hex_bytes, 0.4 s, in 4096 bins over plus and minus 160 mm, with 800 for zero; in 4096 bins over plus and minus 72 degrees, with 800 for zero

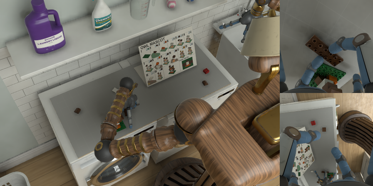R 681 1235 1252, 0 100 0, -37 0 -93, 44, tips 0 -32 179, 143 0 160, 0 32 179, -145 0 158. L -4 1642 971, 0 100 0, 97 0 24, 25, tips 0 21 163, 130 0 170, 0 -23 163, -129 0 170. Base. Camera 1674, 4 83 56, 100 -5 0

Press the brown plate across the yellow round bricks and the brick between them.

800800800800800800C648008008008008008008008008008008008007BC7B2405800800800F2F8008008007B8800826800800800839800824800800800
